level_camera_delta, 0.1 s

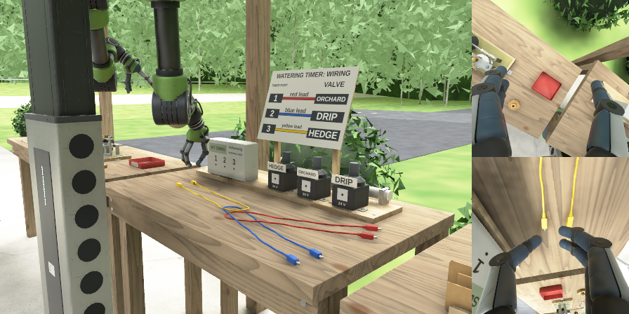R -169 280 1478, -17 98 9, -79 -9 -61, 26, tips 0 -22 145, 12 21 147, -12 21 147. L -476 -15 1944, 27 88 39, 93 -12 -35, 126, tips 0 75 145, 12 -74 147, -12 -74 147. Base. Camera 373, 0 17 98, 100 1 0

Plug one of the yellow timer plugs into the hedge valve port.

R500501502500500500501t500500500i500500499m500500499 L501501502500500500500 B500500500
